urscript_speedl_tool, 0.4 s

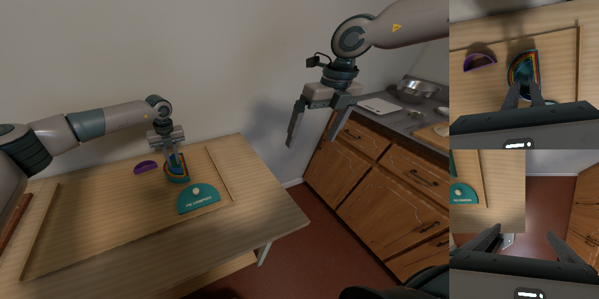R 258 309 397, 0 100 0, 97 0 23, 128. L -221 520 511, 0 100 0, 93 0 36, 23. Base. Camera 591, 0 66 75, 100 0 0

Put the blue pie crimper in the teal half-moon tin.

speedl(in_tool([0.000, 0.000, 0.000, 0.00, 0.00, 0.00]), a=5) # right
rq_move(0) # right
speedl(in_tool([0.002, 0.000, 0.024, 0.00, 0.00, 0.00]), a=5) # left
rq_move(199) # left
set_base([0.000, 0.000, 0.000])
